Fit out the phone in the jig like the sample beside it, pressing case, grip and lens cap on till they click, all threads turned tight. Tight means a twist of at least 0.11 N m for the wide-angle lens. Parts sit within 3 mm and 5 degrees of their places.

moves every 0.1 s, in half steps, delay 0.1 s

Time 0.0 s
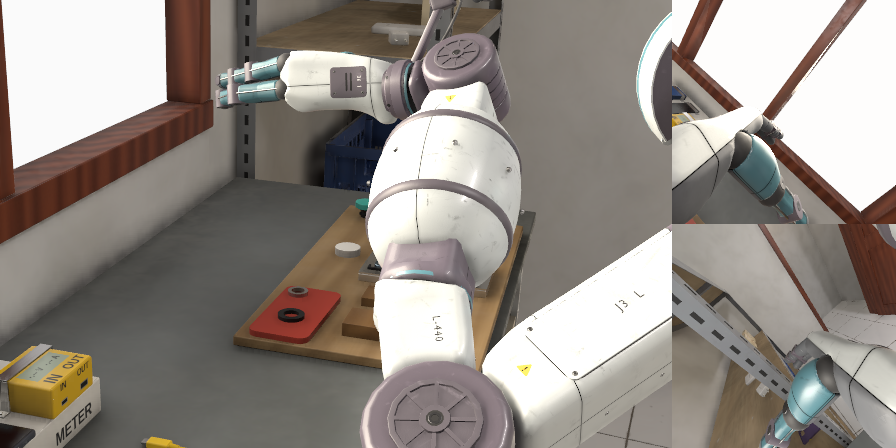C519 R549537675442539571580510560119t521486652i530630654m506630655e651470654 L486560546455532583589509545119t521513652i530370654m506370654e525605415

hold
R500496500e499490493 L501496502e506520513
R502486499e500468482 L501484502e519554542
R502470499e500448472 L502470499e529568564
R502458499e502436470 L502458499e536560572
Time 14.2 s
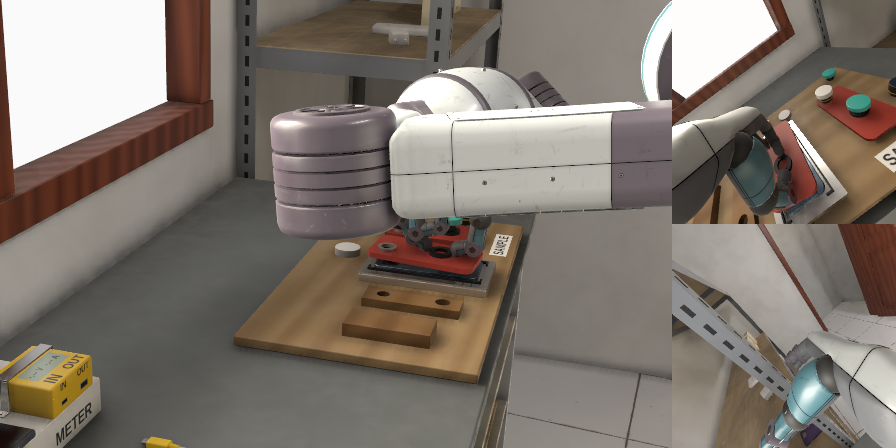C519 R549531675442539571580510560119t521486652i530630654m506630655e651460649 L542623574500600502594500466015t524467634i526420636m509445579e503562466

hold
hold
hold
hold
L500504500
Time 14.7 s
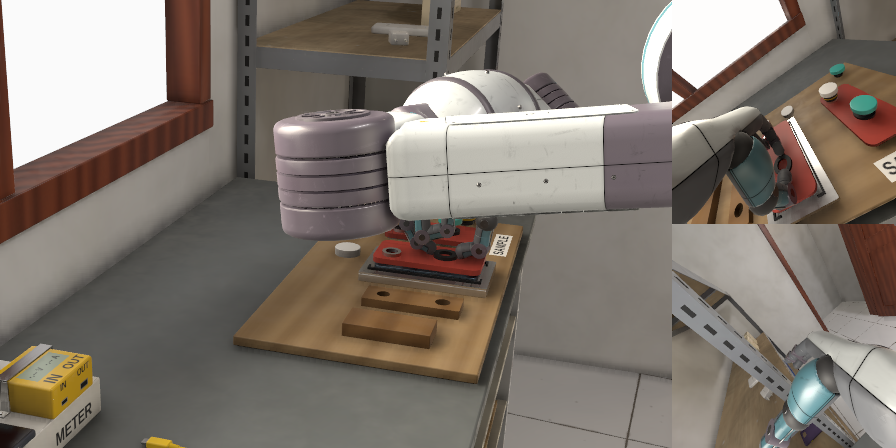C519 R549531674442539571580510560119t521486652i530630654m506630655e651460649 L543624574500600500596500473015t524467634i526420636m509445579e503565473

L499506498
L499508498
L500506500
L500506500
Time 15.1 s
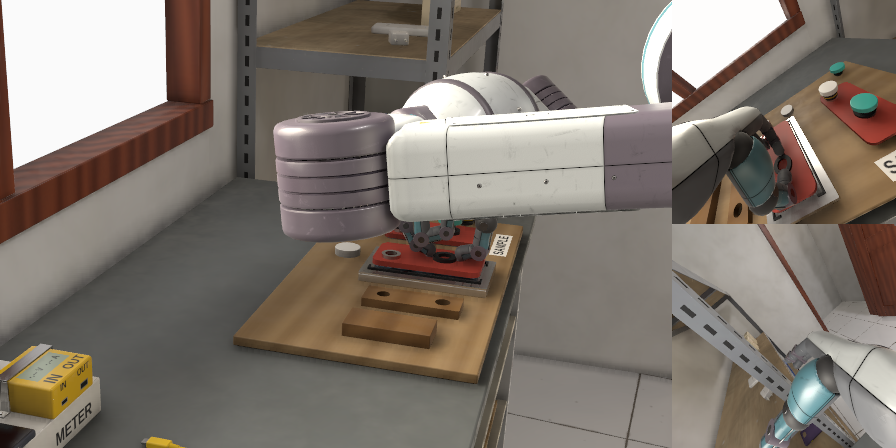C519 R549531674442539571580510560119t521486652i530630654m506630655e651460649 L543625574500600500596500473015t524467634i526420636m509445579e503565473

L500506500
L500508500
L500506500
L500500500
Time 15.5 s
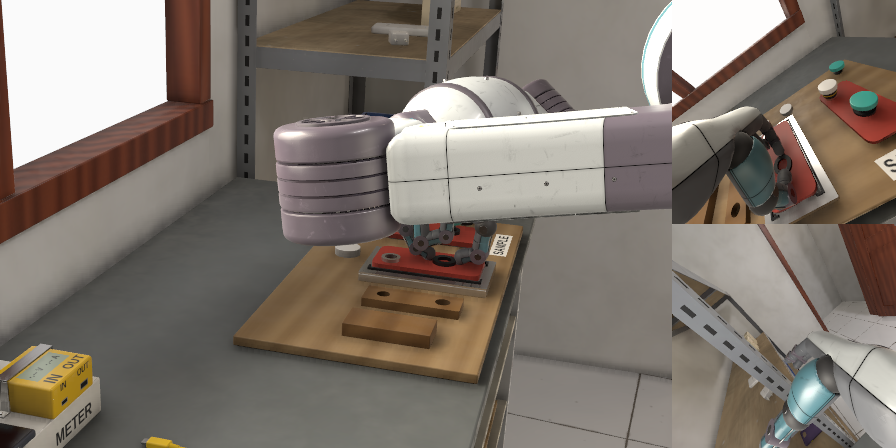C519 R549531674442539571580510560119t521486652i530630654m506630655e651460649 L543626574500600500596500473015t524467634i526420636m509445579e503566473

hold
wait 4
L500506500
L502512499
L502518499
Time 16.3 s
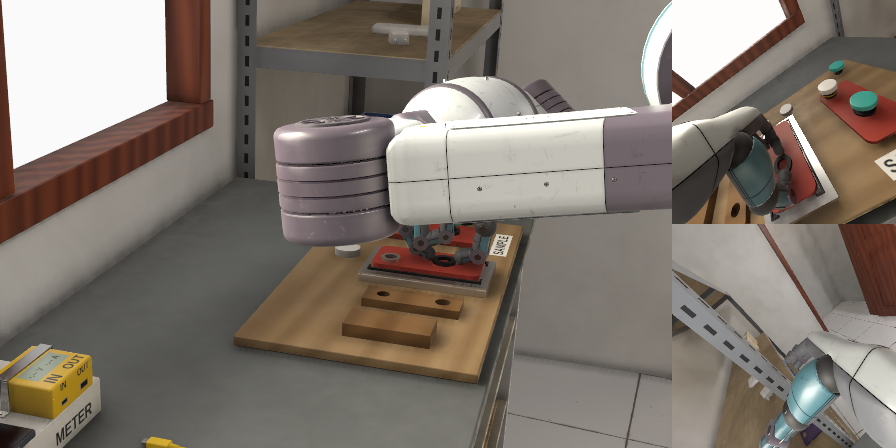C519 R549531674442539571580510560119t521486652i530630654m506630655e651460649 L543626574500600500596500473015t524467634i526420636m509445579e503566473

L502522499
L502526499
L502530499
L500532500
